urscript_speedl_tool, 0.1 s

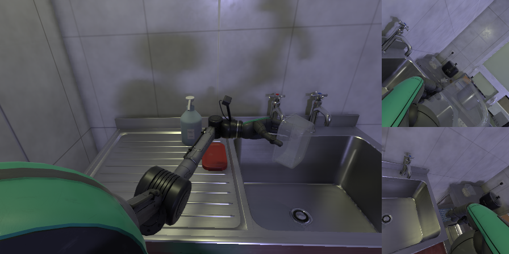R 401 62 305, 0 100 0, 74 0 67, 96, tips 15 -12 123, 21 106 124, 4 106 125, -13 107 122, -28 104 102. L 272 320 520, 63 6 -78, -78 5 -63, 86, tips 15 3 124, 21 -103 125, 4 -93 126, -12 -96 122, -28 -97 106. Camera 507, -2 47 88, 100 4 0

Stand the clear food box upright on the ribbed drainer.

speedl(in_tool([0.000, 0.000, 0.000, 0.00, 0.00, 0.00]), a=5) # right
rq_move(0) # right
set_thumb([0.000, 0.000, 0.000]) # right
set_index([0.000, 0.000, 0.000]) # right
set_middle([0.000, 0.000, 0.000]) # right
set_ring([0.000, 0.000, 0.000]) # right
set_little([0.000, 0.000, 0.000]) # right
speedl(in_tool([-0.025, 0.037, -0.015, -0.19, -0.70, 0.11]), a=5) # left
rq_move(68) # left
set_thumb([0.000, 0.000, 0.000]) # left
set_index([0.000, 0.000, 0.000]) # left
set_middle([0.000, 0.000, 0.000]) # left
set_ring([0.000, 0.000, 0.000]) # left
set_little([0.000, 0.000, 0.000]) # left
